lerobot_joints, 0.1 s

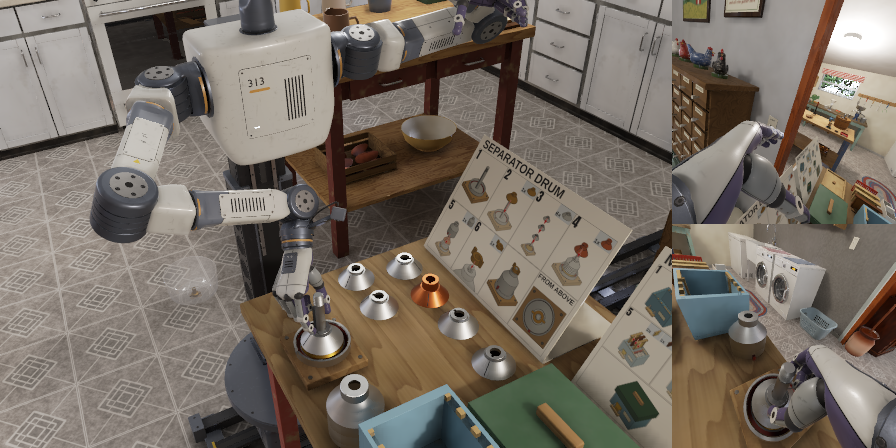R joints 83 29 -113 121 -145 96 -19, 495 -98 99, 32 24 -92, 62 -79 1, 29, tips 15 16 125, 15 77 125, 7 43 74, -10 40 66, -21 40 59. L joints 70 91 -9 144 73 -92 116, 390 330 556, 78 -35 -53, -53 -81 -24, 96, tips 15 12 123, 21 -106 124, 4 -106 125, -13 -107 122, -28 -104 102. Torso joints 763. Camera 1282 -403 913, -74 33 -58, 44 90 -5
{"right_j1.pos": 83.5, "right_j2.pos": 28.5, "right_j3.pos": -113.0, "right_j4.pos": 120.9, "right_j5.pos": -145.4, "right_j6.pos": 95.6, "right_j7.pos": -18.9, "right_grip.pos": 30, "right_thumb_x.pos": 14.7, "right_thumb_y.pos": 16.5, "right_thumb_z.pos": 124.6, "right_index_x.pos": 15.0, "right_index_y.pos": 76.8, "right_index_z.pos": 125.2, "right_middle_x.pos": 6.5, "right_middle_y.pos": 43.3, "right_middle_z.pos": 74.0, "right_ring_x.pos": -9.9, "right_ring_y.pos": 40.5, "right_ring_z.pos": 65.9, "right_little_x.pos": -21.3, "right_little_y.pos": 39.7, "right_little_z.pos": 59.2, "left_j1.pos": 70.3, "left_j2.pos": 91.0, "left_j3.pos": -9.4, "left_j4.pos": 143.7, "left_j5.pos": 73.2, "left_j6.pos": -91.7, "left_j7.pos": 116.3, "left_grip.pos": 100, "left_thumb_x.pos": 15.0, "left_thumb_y.pos": 12.0, "left_thumb_z.pos": 123.1, "left_index_x.pos": 21.1, "left_index_y.pos": -105.7, "left_index_z.pos": 124.2, "left_middle_x.pos": 4.0, "left_middle_y.pos": -106.2, "left_middle_z.pos": 125.3, "left_ring_x.pos": -12.6, "left_ring_y.pos": -106.9, "left_ring_z.pos": 121.5, "left_little_x.pos": -28.1, "left_little_y.pos": -104.4, "left_little_z.pos": 102.2, "t1.pos": 763.3}

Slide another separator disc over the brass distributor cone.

{"right_j1.pos": 87.3, "right_j2.pos": 30.2, "right_j3.pos": -109.8, "right_j4.pos": 124.8, "right_j5.pos": -140.6, "right_j6.pos": 98.3, "right_j7.pos": -20.6, "right_grip.pos": 30, "right_thumb_x.pos": 14.8, "right_thumb_y.pos": 16.5, "right_thumb_z.pos": 124.7, "right_index_x.pos": 15.0, "right_index_y.pos": 76.6, "right_index_z.pos": 125.2, "right_middle_x.pos": 6.5, "right_middle_y.pos": 43.4, "right_middle_z.pos": 73.6, "right_ring_x.pos": -9.9, "right_ring_y.pos": 40.5, "right_ring_z.pos": 65.8, "right_little_x.pos": -20.8, "right_little_y.pos": 38.7, "right_little_z.pos": 59.7, "left_j1.pos": 70.3, "left_j2.pos": 91.0, "left_j3.pos": -9.4, "left_j4.pos": 143.7, "left_j5.pos": 73.2, "left_j6.pos": -91.7, "left_j7.pos": 116.3, "left_grip.pos": 100, "left_thumb_x.pos": 15.0, "left_thumb_y.pos": 12.0, "left_thumb_z.pos": 123.1, "left_index_x.pos": 21.1, "left_index_y.pos": -105.6, "left_index_z.pos": 124.2, "left_middle_x.pos": 4.0, "left_middle_y.pos": -106.2, "left_middle_z.pos": 125.3, "left_ring_x.pos": -12.6, "left_ring_y.pos": -106.9, "left_ring_z.pos": 121.5, "left_little_x.pos": -28.2, "left_little_y.pos": -104.4, "left_little_z.pos": 102.2, "t1.pos": 763.4}
